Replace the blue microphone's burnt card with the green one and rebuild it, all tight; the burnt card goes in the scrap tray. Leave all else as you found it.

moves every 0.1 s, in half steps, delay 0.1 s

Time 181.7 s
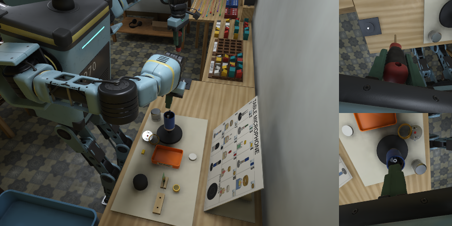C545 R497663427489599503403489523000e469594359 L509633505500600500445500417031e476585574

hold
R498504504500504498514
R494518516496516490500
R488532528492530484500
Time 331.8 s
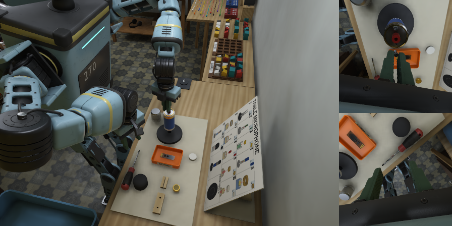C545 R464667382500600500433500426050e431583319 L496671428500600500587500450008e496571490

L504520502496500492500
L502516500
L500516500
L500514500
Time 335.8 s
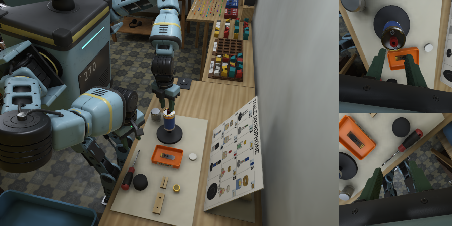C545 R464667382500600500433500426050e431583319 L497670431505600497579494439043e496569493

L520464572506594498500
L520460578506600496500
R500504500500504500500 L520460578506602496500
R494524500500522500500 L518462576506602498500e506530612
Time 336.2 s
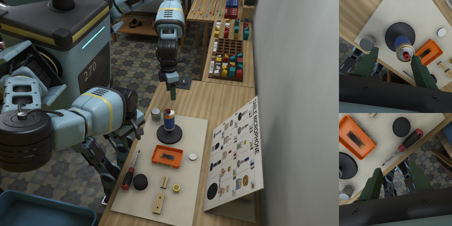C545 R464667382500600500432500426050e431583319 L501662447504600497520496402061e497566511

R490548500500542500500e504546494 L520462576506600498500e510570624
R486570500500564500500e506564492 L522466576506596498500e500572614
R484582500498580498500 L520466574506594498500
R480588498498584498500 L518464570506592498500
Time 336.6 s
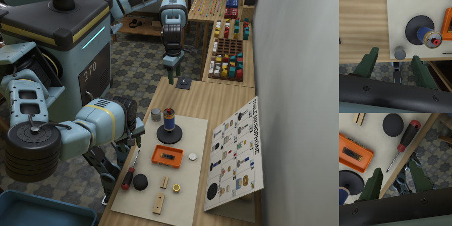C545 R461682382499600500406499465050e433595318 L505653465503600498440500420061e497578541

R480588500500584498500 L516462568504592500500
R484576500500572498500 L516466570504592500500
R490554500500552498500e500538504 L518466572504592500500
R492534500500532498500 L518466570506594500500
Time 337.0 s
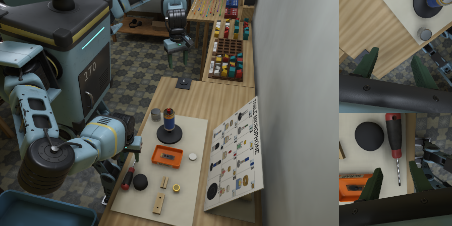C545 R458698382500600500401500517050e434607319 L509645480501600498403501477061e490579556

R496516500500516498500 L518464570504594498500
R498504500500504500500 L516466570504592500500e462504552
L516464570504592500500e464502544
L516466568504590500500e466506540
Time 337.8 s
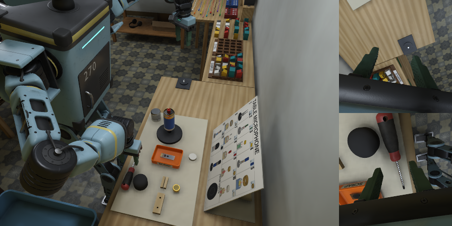C545 R458700382500600500403500524050e433608319 L515633505500600499438501578061e477582572

L500500500
hold
R500504500500500500494
R498526496500498500500
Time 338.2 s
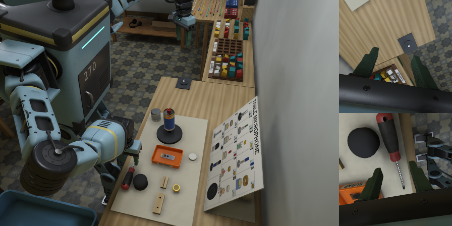C545 R458700382500600500403500524044e433609319 L515633505500600500439500579061e477582573

R496550490500496500500e488540500
R498564492e490550502
R498566494500498500500e500542508
R500548498e504526510
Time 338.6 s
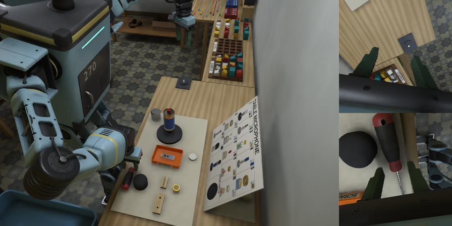C545 R457711380500600500402500522044e432615319 L515633505500600500439500579061e477582573

R500526500e502512506
Re502504502
R498504500
hold
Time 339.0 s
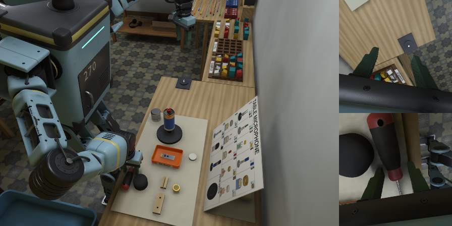C545 R457717380500600500402500521044e433620321 L515633505500600500439500579061e477582573

R500500500500500500460
R500500500500500500460
R500500500500500500460
hold
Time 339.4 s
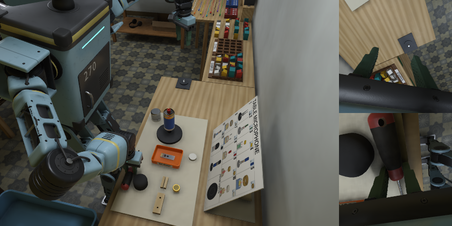C545 R457716380500600500402500521027e433619321 L515633505500600500439500579061e477582573

hold
hold
R500474500
R502444500
R504418502
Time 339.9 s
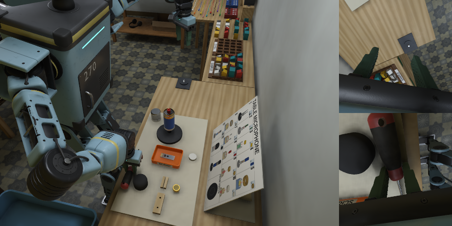C545 R457712380500600500402500521027e433618320 L515633505500600500439500579061e477582573

R506404508500498500500e494448486
R514408522502478500500e512448498
R526424540502456498500e534456514
R538442558502434496500
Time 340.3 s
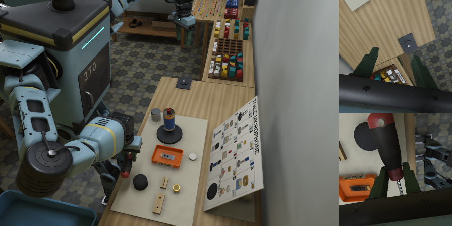C545 R460693383501600501400501510027e432608318 L515633505500600500439500579061e477582573

R544454568502418496500
R548460574502412496500
R550460576502412494500e568466556
R550460578502412494500e562464560
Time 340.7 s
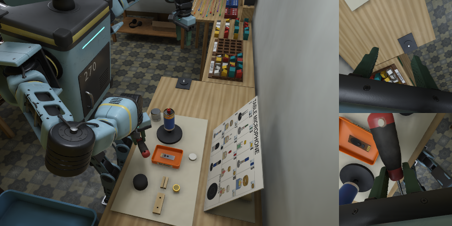C545 R469683399504600503413505450027e445601326 L515633505500600500439500579061e477582573

R550460578500412492500e556466562
R550460578500412490500e550470562
R548462576498412492500e544474562
R548460576498412492500e540476562
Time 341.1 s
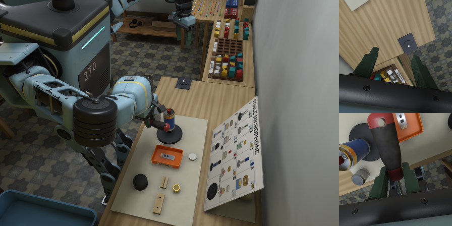C545 R480674416507600507464509407027e458594340 L515633505500600500439500579061e477582573

R548460576498412490500e536476562 L502496498498498502500
R548464576498412488500e532482562 L506492482488496514500
R550460578496412486500 L510480464474492526500
R548466578496412488500 L512474452466490536500
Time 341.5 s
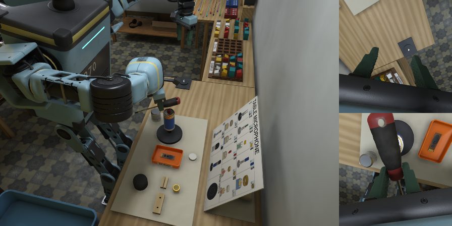C545 R491664435510599510539506408027e468588358 L516630501490599490436502577061e479582571

R546474580498418484500 L514470446462488542500
R548486582514446470500 L512470444460488544500
R548496586534476458500 L508476446460488542500
R542502584544492456500 L502490452468490532500
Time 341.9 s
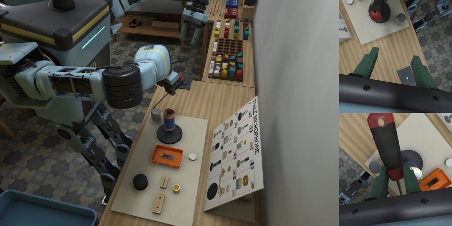C545 R502661453525593526573500432027e471591366 L519624489463584460429501570061e485585565

R536506580544498458500e504544502 L498502460478494522500
R528506572542500462500e502556502 L490522462488496514500
R520506560536498468500 L482546462494498506500
R512504538524500480500 L478552468
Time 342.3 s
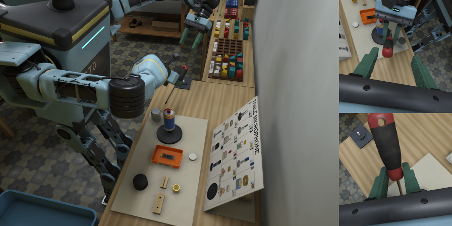C545 R509662469547571551574499433027e472603367 L517629480455574450426500567061e487590563

R504502514512502492500 L482542476e502508498
R500500502 L488524488
R500500500
R500502500500500500500
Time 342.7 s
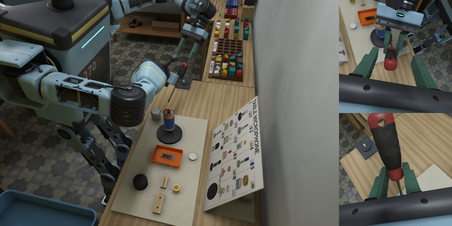C545 R509662471550567555573500432027e471607367 L514635477455574450426501567061e488591563

R500500500
hold
L504510500504494502500
L510528504510486508500
L514544506512482510500
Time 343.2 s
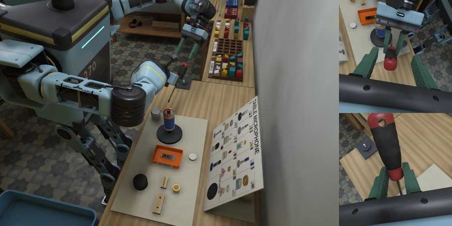C545 R509662471550567555574500432027e471607367 L515637477456575450424498565061e488592562

L512552506512480510500
L500556496510486508500
L484558482
L478552476e506512494
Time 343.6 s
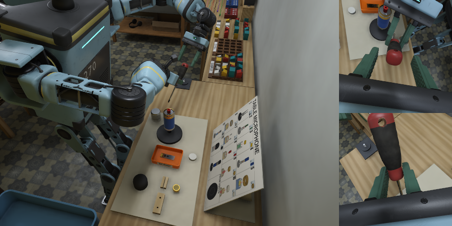C545 R509662471550567555573500432027e471607367 L516648477456576451418488555061e489596561

L480540478
L484526482
L490516488
L494510496
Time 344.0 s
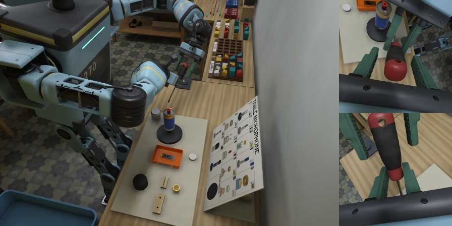C545 R509662471550567555573500432027e472607367 L512656473456576451418488555061e490597560

hold
hold
L502500500500498500460
L502500498500498500460
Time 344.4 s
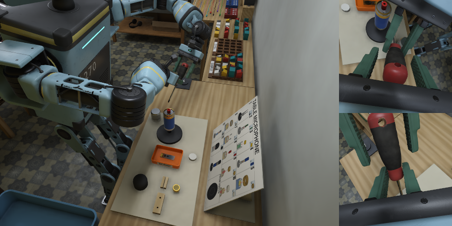C545 R509662471550567555573500432027e472607367 L511657472456576451418488555061e490598560

L500500500500500500460
L500498500500500500461
hold
hold
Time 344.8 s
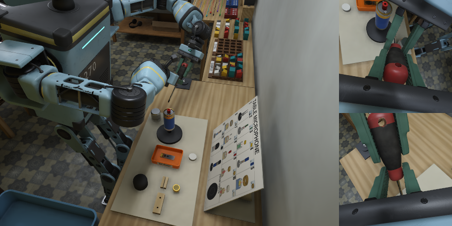C545 R509662471550567555574500432027e472607367 L511657472457576451417488555032e490598560

L500500500
hold
hold
R500500500500500500524
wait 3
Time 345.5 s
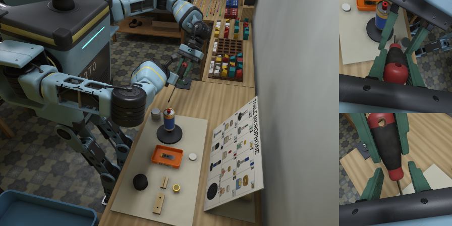C545 R509662471550567555574500432051e472607367 L511657472457576451417488555031e490598560

R496496496
R486482484
R472464468500500502500
R458454446494504506500
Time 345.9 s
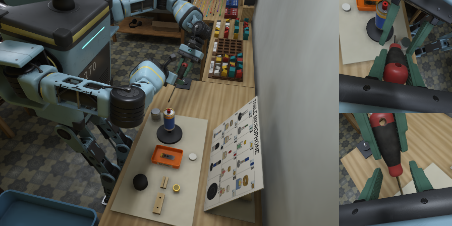C545 R506658467550567555574500432051e471604363 L511657472457576451417488554031e490598560

R448456424488510514500
R444474408478518528500
R444490398470526538500
R444498392466528540500
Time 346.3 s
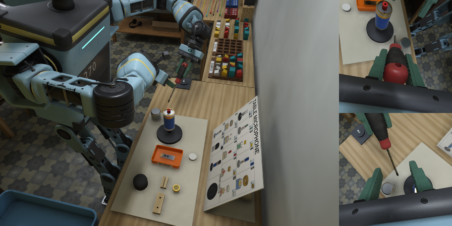C545 R496652451544580541566502425051e467593355 L511657472457576451417488555031e490598560

R444502390468528540524e472444470 L498496496504498498500
R450506388478536536500e466464456 L492484484516482494500
R456510390488542528500e458486442 L484470470528466492500
R462516394494544524500e454502436 L478460464536456490500
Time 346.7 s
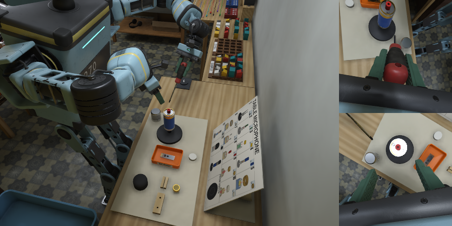C545 R485653427527595516545502411075e460582346 L510655470463581454412486545031e490595560

R468514400496542520500e450504438 L476454460540450488500
R468516402496542520500e446508440 L474454460542446488500
R470516402496542520500e442510442 L474452462544446486500
R468516398496544522500e436510444 L472454464546446486500
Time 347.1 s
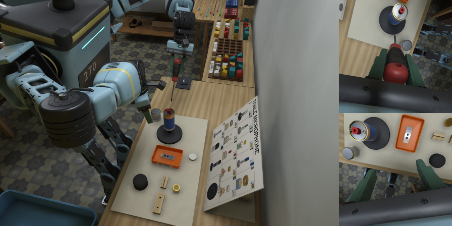C545 R477656403514599505510504401075e446584329 L504644461489596476401488500031e492572547

R466516396496544522500 L472458464546444488500
R470512410496538518500 L476462466534434492500e486418398
R476512432496530514500 L480476472518422498500e484444430
R486506462496518508500 L484486476504410500500e482458454
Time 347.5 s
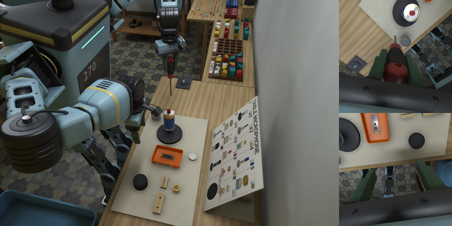C545 R471659385502600501484502401075e434586320 L499636454500600499410500457031e491558529

L484494476500400502500e482464458
R502496500 L484492472500400500500
L482500470500404500500
L484504470498404500500
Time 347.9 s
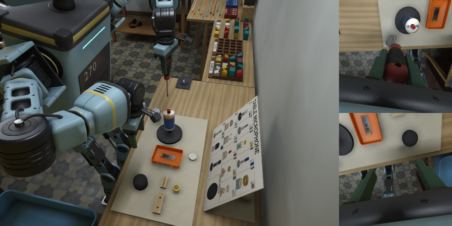C545 R470660382500600500478500402075e431587318 L496635448500600501470501404031e486547517

L488502476498404500500e472468454
L488504478500402502500
L486504476500398502500
L488508476500404500500e482486462
